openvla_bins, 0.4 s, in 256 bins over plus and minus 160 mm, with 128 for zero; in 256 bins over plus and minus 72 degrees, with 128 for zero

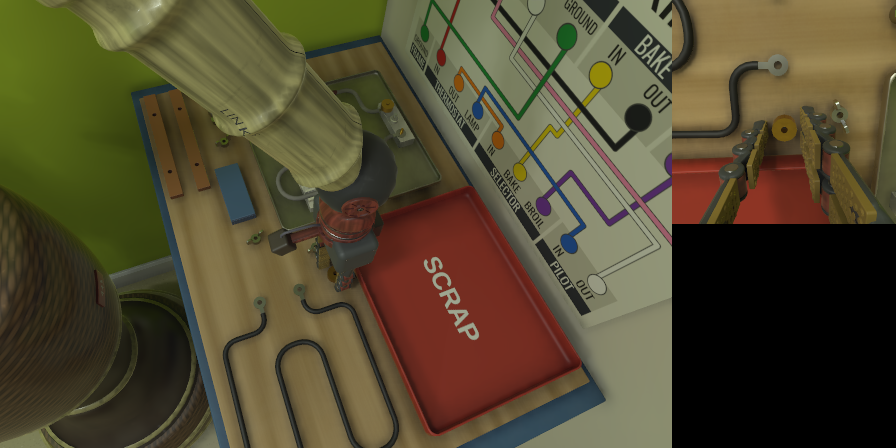R 0 73 651, -6 44 89, -37 -84 39, 32. Camera 651, 7 -44 -89

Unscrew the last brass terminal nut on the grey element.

127 127 129 128 128 128 63
